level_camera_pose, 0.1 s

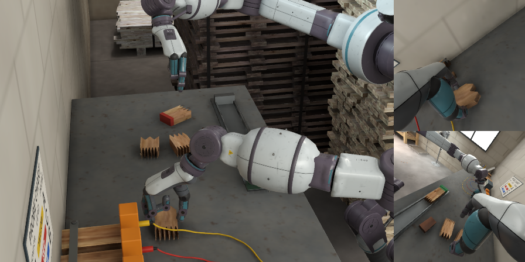R -78 778 1766, 0 100 0, 27 0 -96, 53, tips 21 8 153, 21 108 155, 9 54 93. L -99 952 1287, 0 100 0, 100 0 9, 32, tips 21 -21 153, 22 -93 155, 9 -54 81. Base. Camera 985, -1 48 88, 100 2 0
R481694691500600500527500404053t500500500i500500500m500500500 L475738572500600500600500509032t500500500i500500500m500500500 B500500500

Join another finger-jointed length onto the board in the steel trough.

R481695691500600500527500404053t501500500 L476733572500600500600500509018t501476496i503523496m500499498
